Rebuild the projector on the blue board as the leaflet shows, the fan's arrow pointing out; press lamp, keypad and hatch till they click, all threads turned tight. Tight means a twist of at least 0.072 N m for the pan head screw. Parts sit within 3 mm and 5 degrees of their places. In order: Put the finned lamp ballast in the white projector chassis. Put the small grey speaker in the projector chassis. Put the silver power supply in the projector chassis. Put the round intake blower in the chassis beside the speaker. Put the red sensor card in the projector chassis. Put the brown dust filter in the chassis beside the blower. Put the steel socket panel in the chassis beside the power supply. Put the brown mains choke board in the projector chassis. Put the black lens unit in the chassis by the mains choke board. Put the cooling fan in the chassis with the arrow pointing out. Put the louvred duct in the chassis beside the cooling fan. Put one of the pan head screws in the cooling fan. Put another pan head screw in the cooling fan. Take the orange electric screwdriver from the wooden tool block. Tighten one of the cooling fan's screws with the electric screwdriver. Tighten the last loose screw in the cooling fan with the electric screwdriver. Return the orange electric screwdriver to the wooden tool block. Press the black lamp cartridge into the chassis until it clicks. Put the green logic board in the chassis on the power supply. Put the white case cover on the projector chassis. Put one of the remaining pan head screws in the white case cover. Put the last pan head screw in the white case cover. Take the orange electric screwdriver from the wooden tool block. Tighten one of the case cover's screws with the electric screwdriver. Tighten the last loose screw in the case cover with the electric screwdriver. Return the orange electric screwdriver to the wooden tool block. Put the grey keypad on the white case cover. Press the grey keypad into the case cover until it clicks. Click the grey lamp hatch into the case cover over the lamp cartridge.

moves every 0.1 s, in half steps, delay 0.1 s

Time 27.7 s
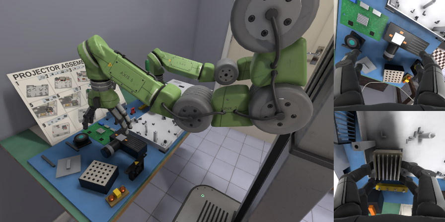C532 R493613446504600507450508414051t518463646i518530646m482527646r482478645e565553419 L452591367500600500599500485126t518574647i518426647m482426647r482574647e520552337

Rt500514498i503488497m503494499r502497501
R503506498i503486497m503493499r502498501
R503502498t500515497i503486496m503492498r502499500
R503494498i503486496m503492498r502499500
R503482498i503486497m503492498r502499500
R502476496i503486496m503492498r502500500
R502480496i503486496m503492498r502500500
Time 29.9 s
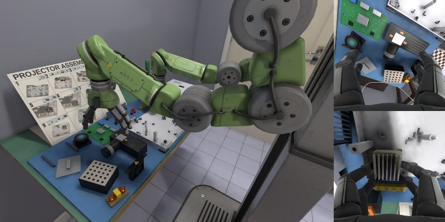C532 R493613446497600505451503413051t518463646i518530645m482527645r482477645e570555418 L452592367500600500599500485126t518574647i518426647m482426647r482574647e520552337

R502502499i503485496m503491498r502501500
Ri503485496m503491498r502501500
Ri503485496m503491498r502501500
R501504497t500508499i501492498m501496499r501500500
Rt501500500i500499500m500499500
Rt500499500i500501500m500501500r500499500
Rt500499500i500502500m500502500r500498500
Rt499499500i500502500m500503501r500497500
Rt500498500i500503500m500504501r500496500
Rt500493500i500509501m500515502r500485501
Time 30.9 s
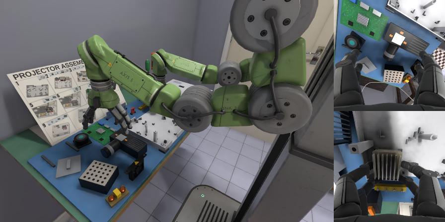C532 R493614446497600505451503413056t518460646i518532645m482527644r482475645e569555419 L452592367500600500599500485126t518574647i518426647m482426647r482574647e520552337

R502502496t500494500m500518502r500484501
Rt500498501i500507501m500519502r500485501
Rt500502500m500505500r500484501
Rt500504500m500499500r500483501
Rr500482501
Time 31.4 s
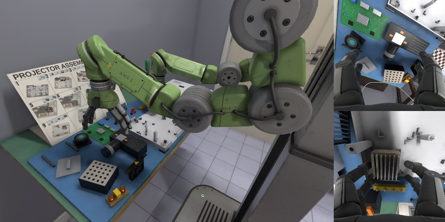C532 R493614445497600505452503412069t518456647i518541647m482545647r482468646e569555418 L452592367500600500599500485126t518574647i518426647m482426647r482574647e520552337

Rm500498500r500480500
R504500502r500479500
R502500503r500477499
R501500504r500476499
Rr500475499
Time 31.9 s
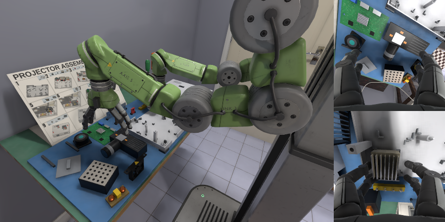C532 R493613445497600505452503412069t518457647i518542647m482543647r482465646e569555418 L452592367500600500599500485126t518574647i518426647m482426647r482574647e520552337

Rt500502500r500474499
Rr500473499
Rt500503500r500472498
Rr500471498
Rr500470498
Rt500503500r500469497
R501500509r500468497
R501498509t500504500r500467497
R501490509r500467496
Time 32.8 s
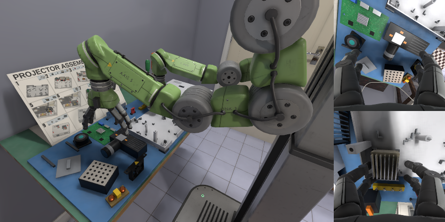C532 R493613445497600505452503412068t518457647i518542647m482543647r482463646e569555419 L452592367500600500599500485126t518574647i518426647m482426647r482574647e520552337

R501482509r500466496
R502470506r500466496
R503458505r500467496
R503462498t500499500r500507501
R501468494t500498500r500524503
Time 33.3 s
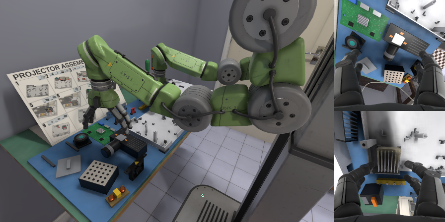C532 R493605446497600505451503413065t518460647i518542647m482543647r482432644e569552419 L452591368500600500599500485126t518574647i518426647m482426647r482574647e520552337

R499480496r500525503
hold
Rt500499500
Rr500503500
R502500496
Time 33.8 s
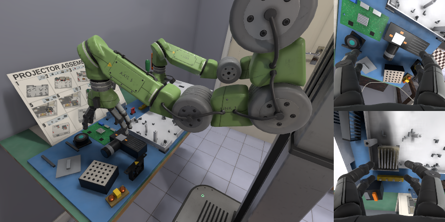C532 R493603446497600505451503413067t518458647i518542647m482543647r482457647e568551419 L452592367500600500599500485126t518574647i518426647m482426647r482574647e520552337

hold
hold
hold
R501500494
hold
hold
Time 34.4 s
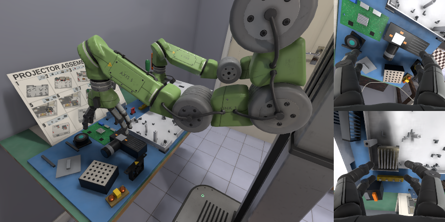C532 R493603446497600505451503413068t518458647i518542647m482543647r482458647e568551419 L452592367500600500599500485126t518574647i518426647m482426647r482574647e520552337

hold
R501492497
R501482497
R501470497
R503464498
R502468496
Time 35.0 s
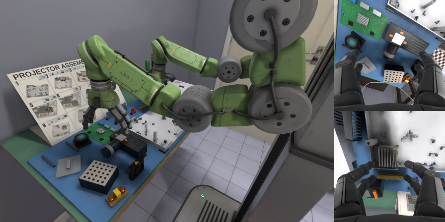C532 R493597446497600505451503413068t518458647i518542647m482543647r482458647e568548419 L452592367500600500599500485126t518574647i518426647m482426647r482574647e520552337

R501478497
R501488497
hold
hold
hold
